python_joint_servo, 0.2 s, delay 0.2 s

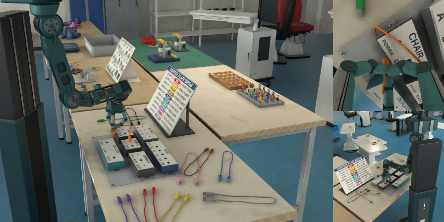R joints -44 5 93 40 -109 79, 251 258 894, 0 0 -100, 90 -43 0, 1, tips 0 -10 137, 5 3 135, -9 5 137. Torso joints 827. Base. Camera 988 -1486 1744, -24 90 -37, 97 26 0
arm.servo_j([-0.768, 0.086, 1.619, 0.692, -1.905, 1.382])
arm.gripper.move(0.001)
arm.move_thumb(0.000, -0.010, 0.137)
arm.move_index(0.005, 0.003, 0.135)
arm.move_middle(-0.009, 0.005, 0.137)
torso.move(0.827)
base.move(0.000, 0.000, 0.000)

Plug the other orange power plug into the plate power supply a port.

arm.servo_j([-0.766, 0.100, 1.642, 0.693, -1.930, 1.400])
arm.gripper.move(0.000)
arm.move_thumb(0.000, -0.006, 0.133)
arm.move_index(0.002, 0.001, 0.133)
arm.move_middle(-0.003, 0.001, 0.133)
